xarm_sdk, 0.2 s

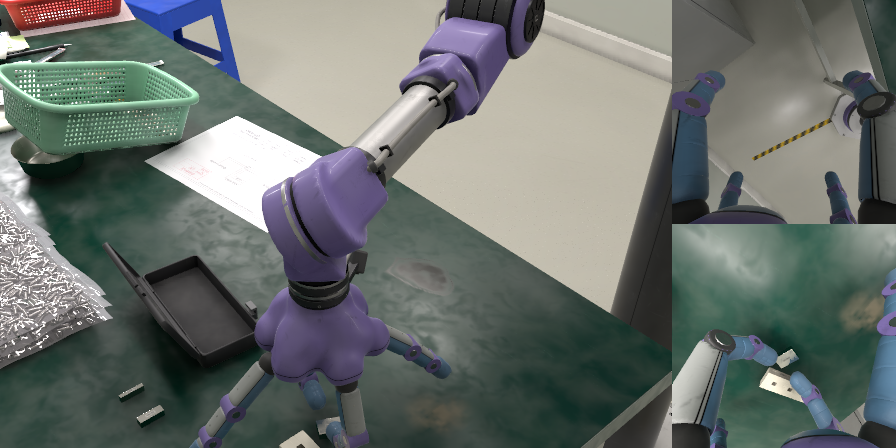R 749 -171 18, 3 6 -100, 47 88 7, 31, tips 0 -25 163, 145 0 158, 0 25 163, -146 0 157. L 736 258 132, 0 0 -100, 0 -100 0, 195, tips 0 110 179, 110 0 179, 0 -110 179, -110 0 179. Camera 1210 192 724, -64 -49 -60, -61 80 0
right.set_servo_cartesian([749.3, -171.2, 18.5, 176.2, -0.3, 151.8])
right.set_gripper_position(133)
right.move_thumb(0.0, -25.2, 162.9)
right.move_index(145.3, 0.0, 157.9)
right.move_middle(0.1, 25.0, 162.8)
right.move_ring(-146.1, 0.0, 157.3)
left.set_servo_cartesian([736.2, 258.3, 132.3, -179.9, 0.0, 0.0])
left.set_gripper_position(850)
left.move_thumb(0.0, 109.8, 178.8)
left.move_index(109.9, 0.0, 178.8)
left.move_middle(0.0, -109.9, 178.8)
left.move_ring(-109.9, 0.0, 178.8)

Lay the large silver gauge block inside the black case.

right.set_servo_cartesian([750.0, -170.6, 7.2, 176.1, -0.1, 151.8])
right.set_gripper_position(132)
right.move_thumb(0.0, -25.2, 163.1)
right.move_index(145.9, 0.0, 157.3)
right.move_middle(0.1, 24.9, 163.1)
right.move_ring(-145.9, 0.0, 157.6)
left.set_servo_cartesian([736.3, 258.2, 132.3, -180.0, 0.0, 0.0])
